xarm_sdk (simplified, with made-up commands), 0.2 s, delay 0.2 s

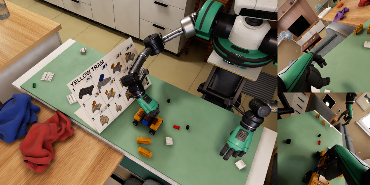R 556 -236 77, 2 1 -100, 2 100 1, 14, tips 16 27 124, 16 67 125, 6 45 63, -10 43 56, -22 42 51. L 577 139 146, 1 -1 -100, -100 6 -1, 39, tips 15 -20 125, 24 -74 126, 6 -74 126, -10 -40 66, -21 -39 59. Base. Camera 1104 48 1017, -52 -34 -78, -54 84 0
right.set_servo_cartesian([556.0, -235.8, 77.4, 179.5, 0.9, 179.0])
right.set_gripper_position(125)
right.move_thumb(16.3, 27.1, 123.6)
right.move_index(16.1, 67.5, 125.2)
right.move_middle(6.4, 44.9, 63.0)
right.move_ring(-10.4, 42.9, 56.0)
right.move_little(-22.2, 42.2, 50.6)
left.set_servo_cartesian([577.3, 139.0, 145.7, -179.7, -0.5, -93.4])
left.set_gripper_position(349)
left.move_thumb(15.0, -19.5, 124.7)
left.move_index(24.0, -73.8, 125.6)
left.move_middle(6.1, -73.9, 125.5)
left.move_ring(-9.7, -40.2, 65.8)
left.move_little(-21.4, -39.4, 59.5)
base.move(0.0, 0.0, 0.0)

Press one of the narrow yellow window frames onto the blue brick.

right.set_servo_cartesian([556.0, -235.9, 74.8, 179.7, 0.5, 179.1])
right.set_gripper_position(0)
right.move_thumb(18.4, 48.0, 117.0)
right.move_index(18.8, 45.5, 118.1)
right.move_middle(6.5, 44.9, 62.9)
right.move_ring(-10.6, 43.1, 56.1)
right.move_little(-21.6, 41.8, 51.0)
left.set_servo_cartesian([578.4, 138.4, 145.2, -179.8, -0.5, -93.4])
left.set_gripper_position(346)
left.move_thumb(15.0, -20.2, 123.9)
left.move_index(24.2, -74.2, 125.1)
left.move_middle(6.1, -74.1, 124.9)
left.move_ring(-9.7, -40.2, 65.9)
left.move_little(-21.3, -39.4, 59.6)
